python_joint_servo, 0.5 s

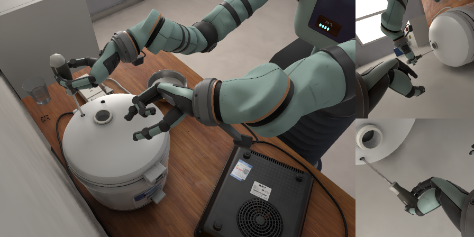R joints 60 20 -3 81 10 -59 -47, 747 -263 392, 73 -67 -10, 67 74 -3, 23, tips 12 20 104, 20 56 106, 5 56 105. L joints 127 24 -137 47 36 37 18, 723 -46 427, 85 -25 -47, 28 96 0, 15, tips 13 -20 104, 13 -59 105, 5 -37 62. Torso joints 242. Camera 834 185 778, -39 -45 -80, -76 65 1
right.servo_j([1.048, 0.350, -0.052, 1.408, 0.175, -1.038, -0.813])
right.gripper.move(0.023)
right.move_thumb(0.012, 0.020, 0.104)
right.move_index(0.020, 0.056, 0.106)
right.move_middle(0.005, 0.056, 0.105)
left.servo_j([2.214, 0.414, -2.392, 0.823, 0.634, 0.647, 0.320])
left.gripper.move(0.015)
left.move_thumb(0.013, -0.020, 0.104)
left.move_index(0.013, -0.059, 0.105)
left.move_middle(0.005, -0.037, 0.062)
torso.move(0.242)

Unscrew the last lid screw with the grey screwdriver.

right.servo_j([0.981, 0.635, -0.162, 1.433, 0.839, -0.785, -1.197])
right.gripper.move(0.008)
right.move_thumb(0.015, 0.038, 0.100)
right.move_index(0.019, 0.046, 0.103)
right.move_middle(0.005, 0.048, 0.102)
left.servo_j([2.212, 0.410, -2.395, 0.815, 0.632, 0.651, 0.324])
left.move_index(0.012, -0.059, 0.105)
left.move_middle(0.005, -0.037, 0.063)
